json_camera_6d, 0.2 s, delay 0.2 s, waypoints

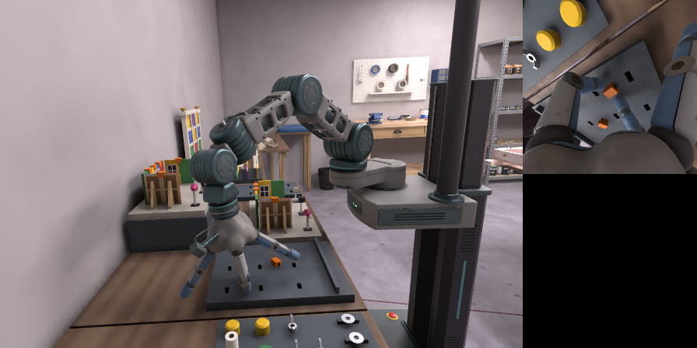R -39 230 648, 21 94 28, -24 -22 94, 28, tips 0 -23 157, 124 0 138, 0 24 157, -124 0 138. Base. Camera 402, -5 -97 -24
{"arm": {"position": [-0.039, 0.230, 0.648], "rotation": [-0.948, 0.263, -0.179, -0.241, -0.223, 0.945], "gripper": 0.028, "thumb": [0.000, -0.023, 0.157], "index": [0.124, 0.000, 0.138], "middle": [0.000, 0.024, 0.157], "ring": [-0.124, 0.000, 0.138]}, "base": [0.000, 0.000, 0.000]}

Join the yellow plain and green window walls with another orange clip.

{"arm": {"position": [-0.039, 0.233, 0.650], "rotation": [-0.949, 0.260, -0.179, -0.241, -0.230, 0.943], "gripper": 0.016, "thumb": [0.000, -0.015, 0.157], "index": [0.124, 0.000, 0.139], "middle": [0.000, 0.019, 0.157], "ring": [-0.123, 0.000, 0.139]}, "base": [0.000, 0.000, -0.001]}
